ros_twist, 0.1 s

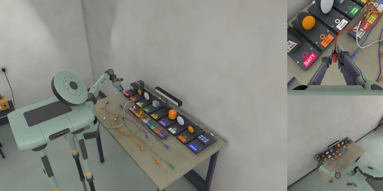R 763 398 123, 35 -43 -83, -77 -63 0, 12. Base. Camera -169 -1246 1301, 49 68 -55, 81 -59 -1

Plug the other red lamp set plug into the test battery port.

twist: {linear: {x: 0.080, y: 0.062, z: -0.013}, angular: {x: -0.26, y: -0.18, z: 0.66}}
gripper: {position: 0.000}
cmd_vel: {linear: {x: 0.000, y: 0.000}, angular: {z: 0.00}}
